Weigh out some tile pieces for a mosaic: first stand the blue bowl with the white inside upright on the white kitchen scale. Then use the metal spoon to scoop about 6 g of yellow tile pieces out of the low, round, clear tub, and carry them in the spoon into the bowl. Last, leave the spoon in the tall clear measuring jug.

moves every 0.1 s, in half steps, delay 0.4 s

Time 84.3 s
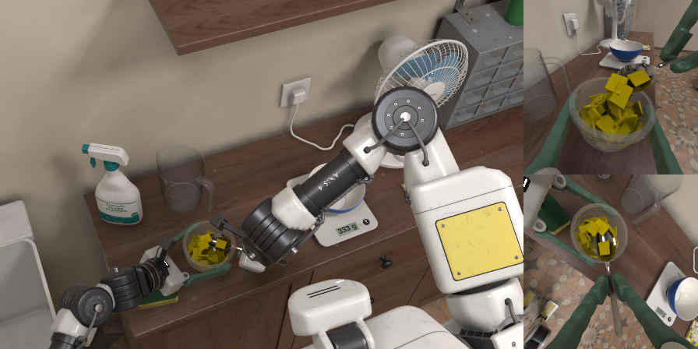C553 R510797423486590542529463588006e570684420 L490814434567539563563516424107e412790316

R509504502484494540500 L505480496508500521500
R507504502486492539500 L507482496506500521500
R507504504490492538500 L508482500506500521500
R505502503493492533500 L508484498507500519500
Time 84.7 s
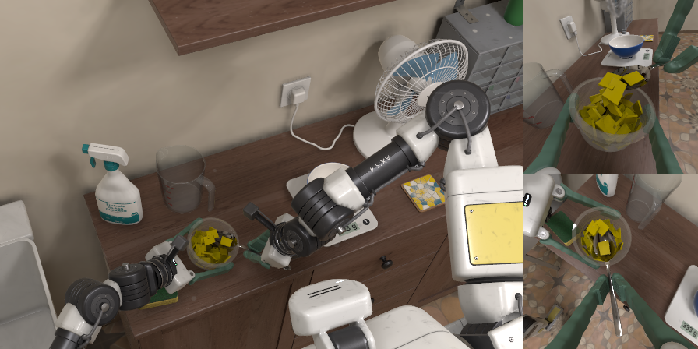C553 R513798423460586531536483592006e597692431 L492810434560545566559530425107e410787318

R501502502495492526500 L506486498506500515500
R494502502498494521500 L503488497505502511500
R491504505499496517500 L501492498503502512500
R489506505500496515500 L504492499503500510500
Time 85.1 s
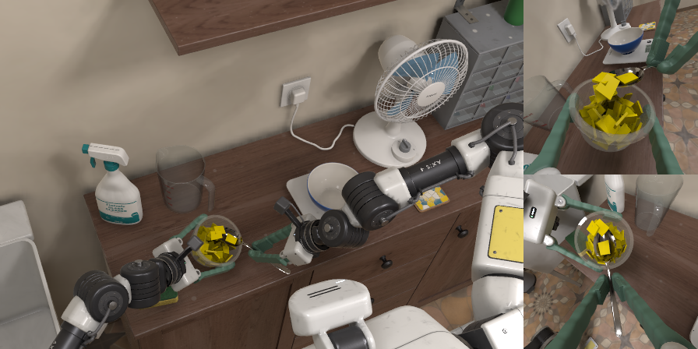C553 R514799423436574521534502594006e628710433 L493806433552551568553543427107e409784321

R487506506501498512500 L504492501502500508500
R487504506501500510500 L504496499502500508500
R488500503500500506500
R490498501501498504500 L499498498502500501500
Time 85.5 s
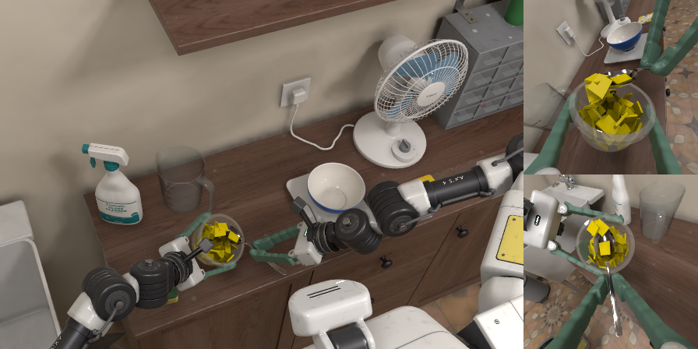C553 R514800424424563516528510595006e642723430 L494804433548553570547552429107e409783323

R490496501 L499498498501500502500
R490494503501500502500 L501498498501500502500
R493494504e490492503 L502498499
R495494504 Le506506498
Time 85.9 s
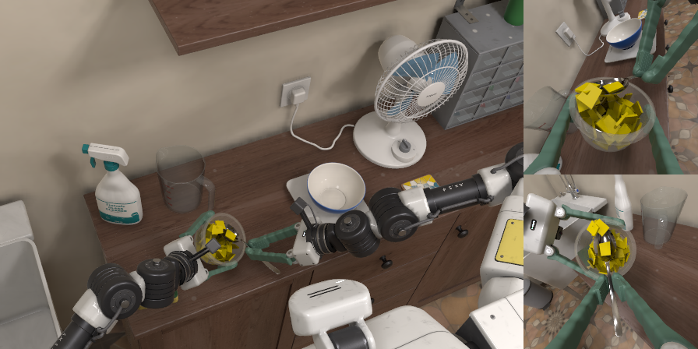C553 R511801425420557516527511596006e644728429 L495803433545554571545555430107e410782325

R492494502501500502500 L500500500501500502500
R494496500
R494496502
hold
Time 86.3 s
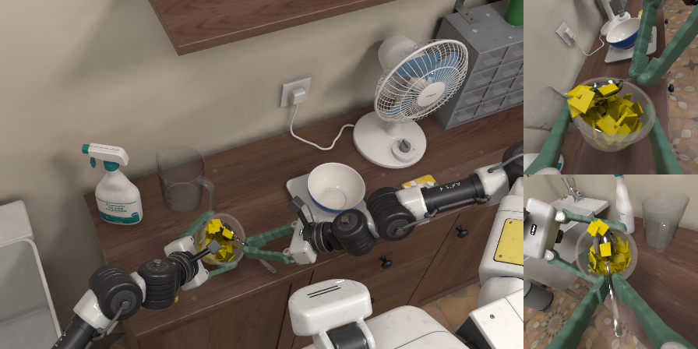C553 R509800426419556516526511596006e642727430 L495802433544554572544556430107e410782325

hold
hold
hold
hold
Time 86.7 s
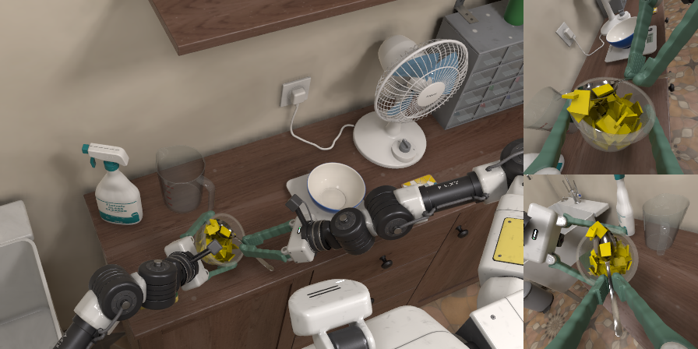C553 R508799426418556516526511596006e641727430 L495803433544554572544557430107e410783325

hold
hold
R504502499502502499500
R510504497506504498500 L502498499
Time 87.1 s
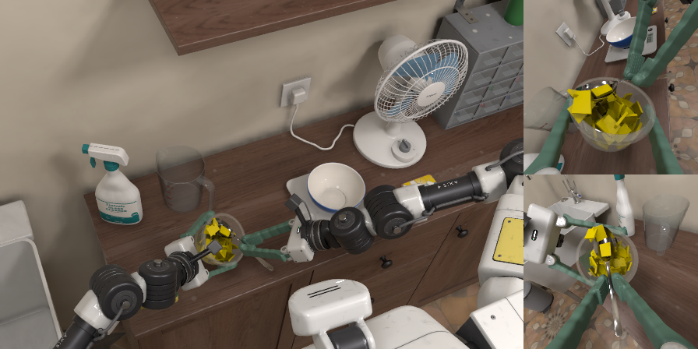C553 R508799426418556516526511596006e641727431 L495803433544554572544557430107e410782325

R512508499510508499500 L502496499501500502500
R513510501512510499500 L501496498501500504500
R511508501518514497500 L501498498501500504500
R507506502523518493500 L502500499501500504500
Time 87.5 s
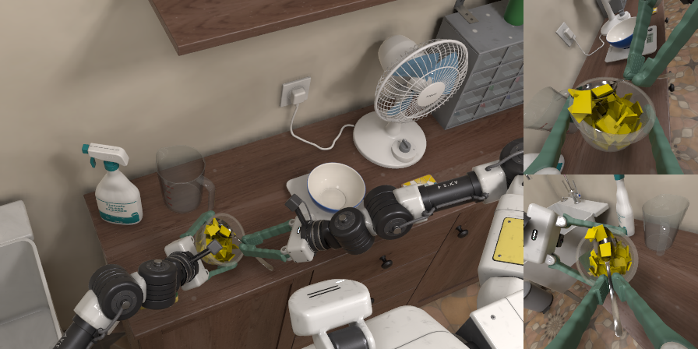C553 R508799426419556517527510596006e641727430 L495803433544554572544557430107e410782325

R505502503528522490500 L502500499502500506500
R506500505532526489500 L501498498502500506500
R505500503528522490500e441536513 L501498498501500504500
R504500501519516493500 L502498499501500502500
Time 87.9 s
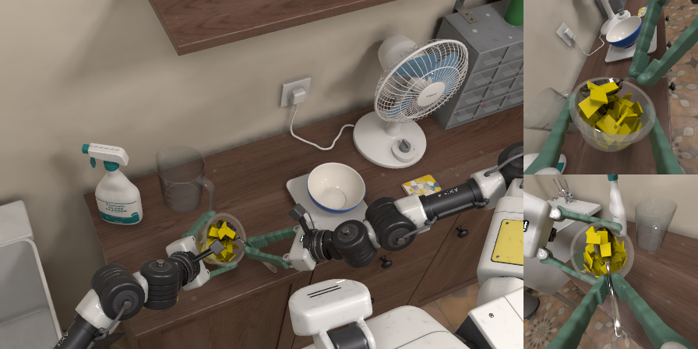C553 R510801426421555528534501594006e641730431 L495802433542555572543558431107e410782326

R502498501510508497500
R499496502504504499500
R494494502
R490490501e482480509
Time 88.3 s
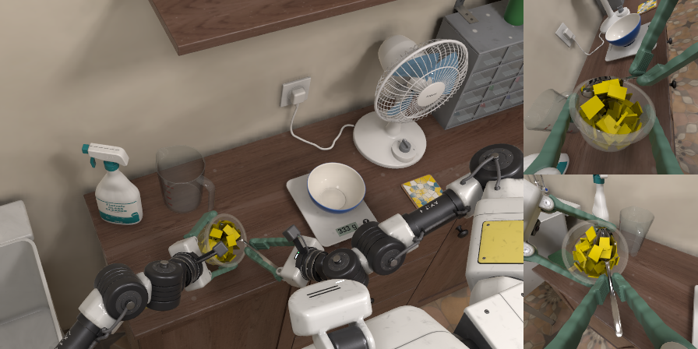C553 R512801427432552552548478585006e629737434 L496802432540556573541560431107e411782327

R488490501e476474509
R491492505e474476510
R491492505e474480510
R493492506e473484508
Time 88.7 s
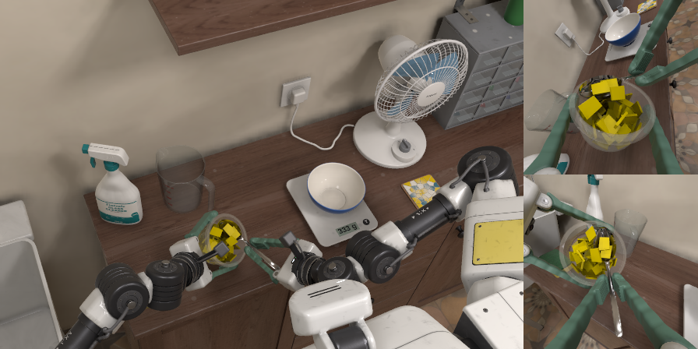C553 R511800427435551557551474582006e626739434 L496802432540556573540561431107e411782327

R491490505e475484507
R493494504e479486506
R495494504e483490505
R496496501e489494505
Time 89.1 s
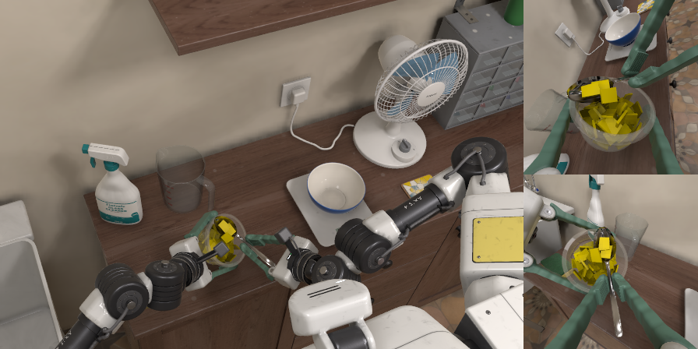C553 R509798428435551557551474582006e620734436 L496802432540556573540560431107e411782327

Re495496504
R500500500
hold
hold
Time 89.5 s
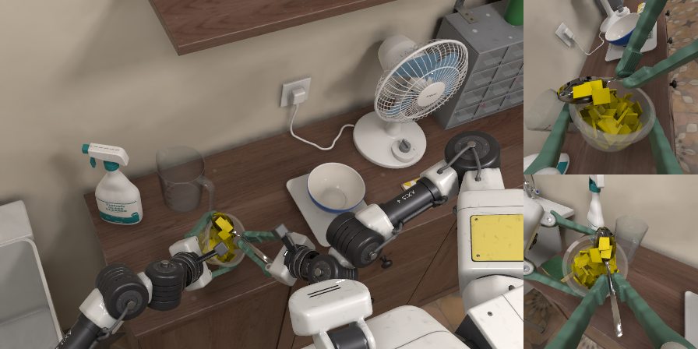C553 R507796429435551557551474582006e616731437 L496802432540556573540560431107e411782327

hold
R499504498499498496500 L498502501
R499506498500500492500 L496506501501500496500
R500508500501502487500e408456506 L496510499498500492500
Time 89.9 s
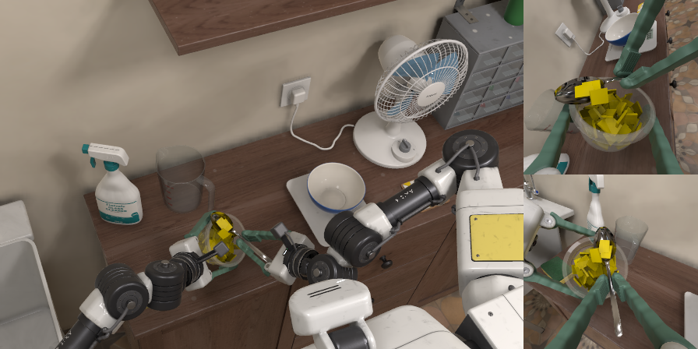C553 R507796429436551557551474582006e615730437 L496802432540556573540560431107e411782327

R501510504500504485500e398442498 L494512500497500488500
R502512508501506481500e393436491 L494512502497500488500
R503514510501506475500e383422478 L496518501496500485500e499512482
R502514508502506470500e382414467 L492522502492500479500e498518480
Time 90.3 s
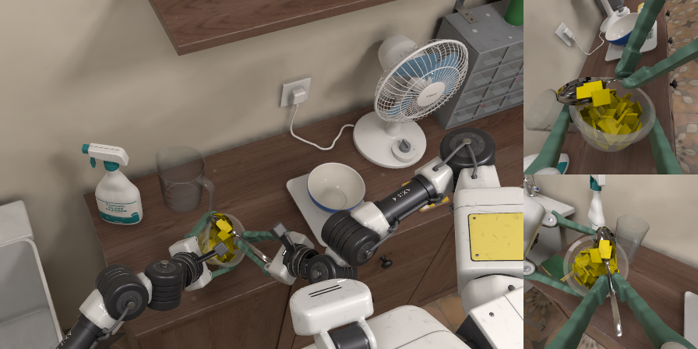C553 R507796428436553556550473582006e610728437 L495803433541555573541560431107e411782326

R504518505501508466500e390420459 L489532499491500476500e500522477
R501510504502508464500e403426453 L487524504493498475500
R501512502502506464500e418438453 L492530502491500477500
R501512502501504466500e431452455 L495526504491500477500
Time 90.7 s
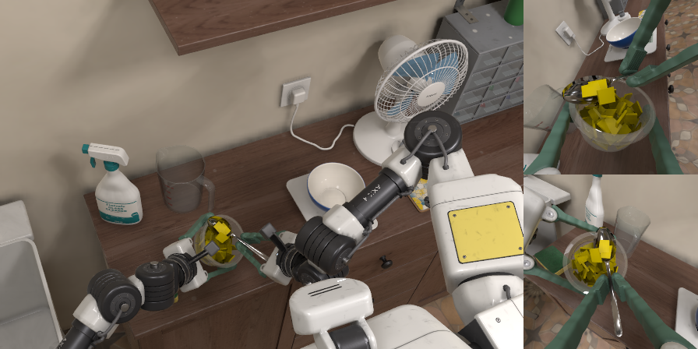C553 R507799429445561557548466581006e589715435 L494806433546553571547554430107e411784322

R501510502500502471500e441454455 L497524503493500481500
R500508500502502477500e451464460 L496524501495500483500
R500504500501500483500e471486477 L496516499497498488500
R500504500501500489500e486506494 L496508499496498493500
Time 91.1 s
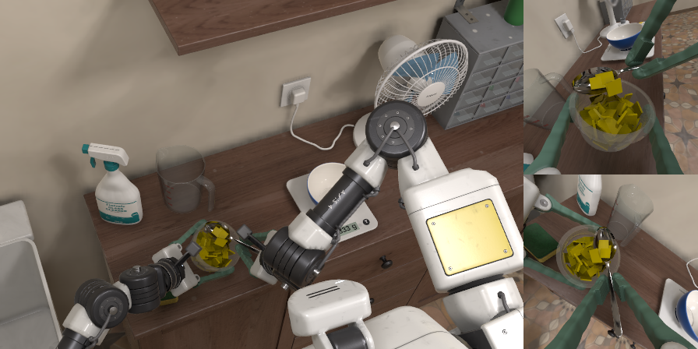C553 R508802430465572560541454579006e569700426 L492813434556549567555539426107e411788318

hold
R500502500499500498500 L502502499
hold
hold
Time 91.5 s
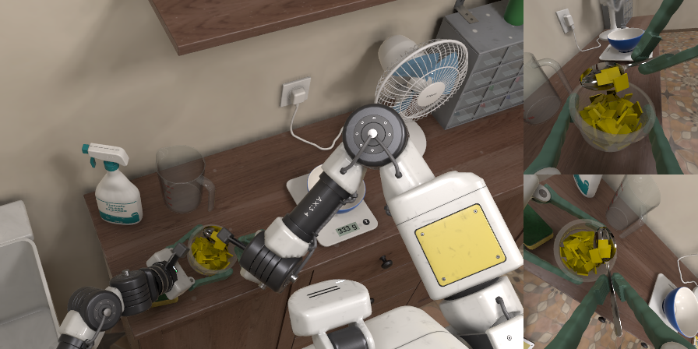C553 R508804430479576561533446578006e558693419 L491818434561544565559529425107e412791315

hold
hold
hold
L500500500501498498500
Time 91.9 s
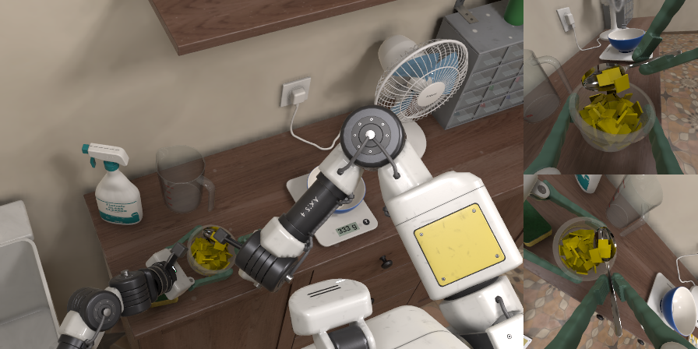C553 R507804430481577561532446578006e558694419 L491818434562544565560527425107e412791315

R502502499498500501500e504490499 L504502501501496498500
R506504500496500501500e511490503 L508502500501492496500
R508504500494498502500 L511502501500488494500
R511506501492498502500 L515506500500486492500
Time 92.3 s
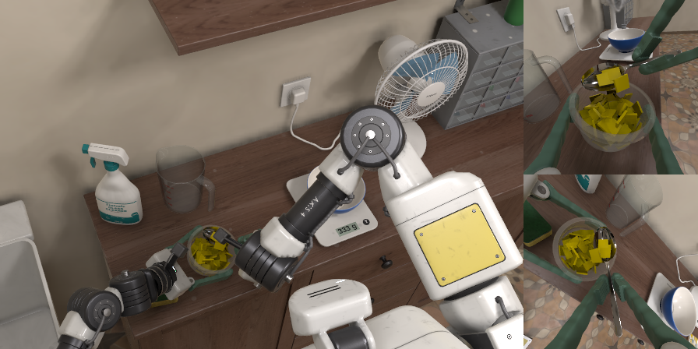C553 R508804430481577561532446578006e558694419 L491818434562544565560527425107e412791315

R509506502492498502500 L515508500499484490500
R509508502490498501500 L515508500499482490500
R508508500490498501500 L515504500499482490500
R508508500488498501500 L515506500500484492500
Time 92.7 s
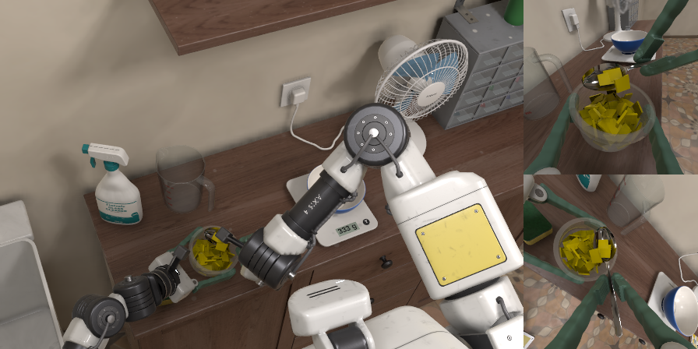C553 R509805430481578559532448579006e560693419 L493819434559542569565525428107e414794313

R508508500488498503500 L515508500502484491500
R507508502487498504500 L516508499501484489500
R506506500486496502500 L516506499499484490500
R506506500486496502500 L515506500500484492500
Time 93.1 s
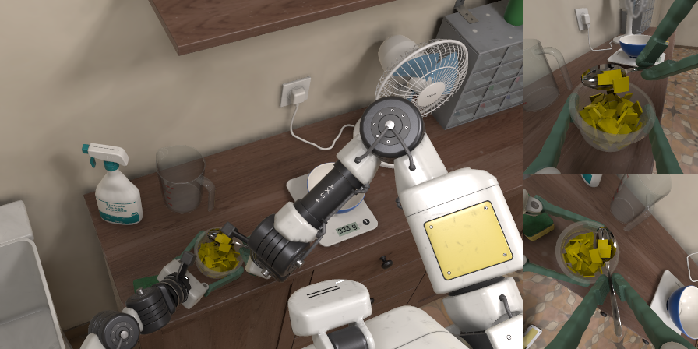C553 R510807431479582553531454583006e567694424 L496820434553538576575519437107e420800308

R508508500488498501500 L515508500500484492500
R508508500488498503500 L515508500500484492500
R506508500488498503500 L515506500501484489500
R506508500488498503500 L516508499499482490500
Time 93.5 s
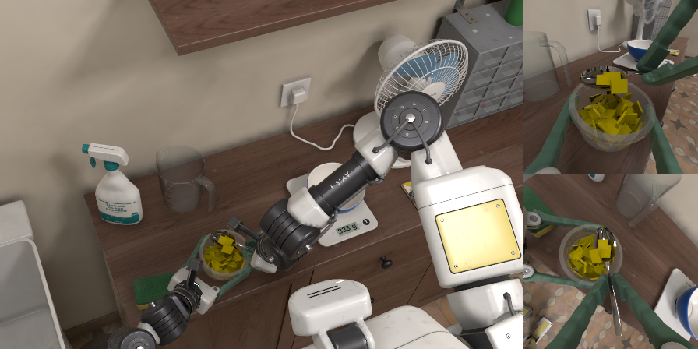C553 R512808431477586545530463588006e577696428 L499822434546535582584514447107e426806304

R508508500488498501500 L516510499500482492500
R509510502490498501500 L515512500500482492500
R508516500490498503500 L514516498500484492500
R506522498492498502500 L510522497500490494500
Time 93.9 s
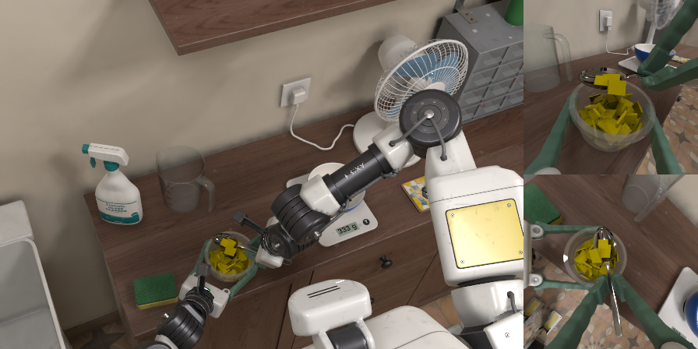C553 R514810431474590536529471591006e586698431 L502824434538532587590508458107e435811300

R502524499494498502500e506516505 L504524499
R498518501496500501500 L500518500
R496512499 L500510500500500500517
R500506500 L500504500
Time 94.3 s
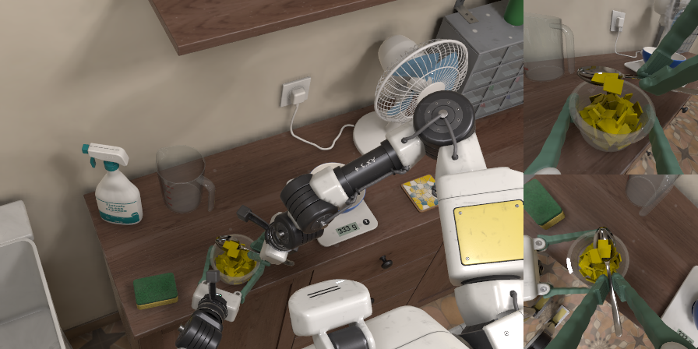C553 R515813431473592529528479594006e593701433 L505827434528531591595501470107e445816297

hold
hold
hold
hold
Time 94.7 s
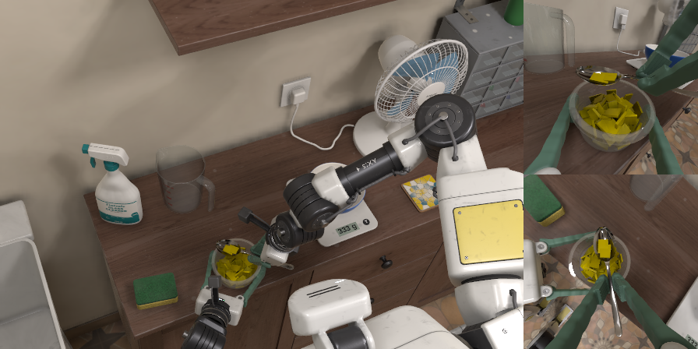C553 R515817431472593525528483594006e594704434 L506831434527530592596500472108e447817296

R505498503498504501500 L497498490
R514496504494510502500 L494496481
R524492510491520505500 L489490463
R533490513490530507500 L485482448
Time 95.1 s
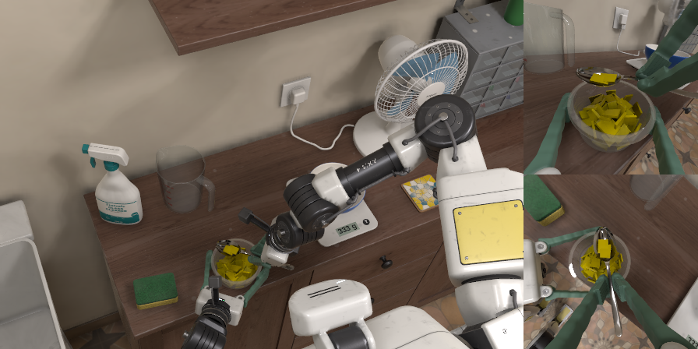C553 R515817431472593525528482594006e594704434 L506831434527530592596500472124e447817296

R540488517488536508500 L482472437
R543488519488540508500 L482462432
R543486521490542507500 L484444438e475492449
R544486523491542505500 L483428449
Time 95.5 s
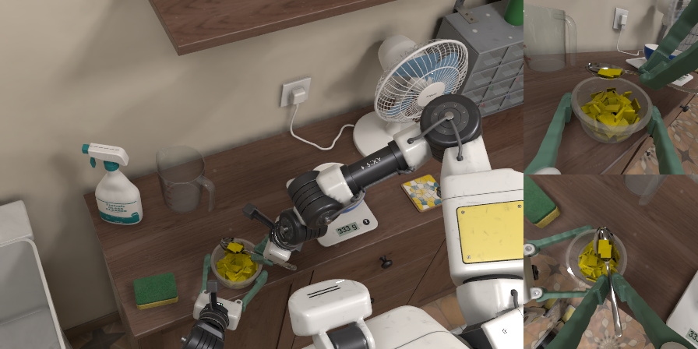C553 R518816432472593524536487592006e598704435 L505830430527530591596500472124e445817292

R543484525494542502500e524484495 L478416461
R541484528498542501500e513478494 L471410471498500501500
R539484528500542500500 L454414484494500500500
R538486531500542500500 L438424495492500500500
